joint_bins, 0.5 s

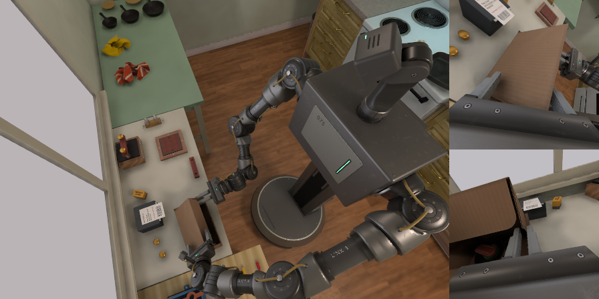R joints 29 17 -95 74 72 -36 -138, 575 -151 113, 98 -5 -21, -5 -100 -2, 13. L joints 74 7 -122 41 -15 46 -97, 639 22 157, -7 -72 -69, -93 -20 31, 93. Torso joints 919. Base. Camera 533 172 1220, -15 -42 -90, -90 42 -4

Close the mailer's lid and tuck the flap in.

106 162 159 175 105 142 170 31 126 150 131 184 149 67 104 214 128 128 128 128
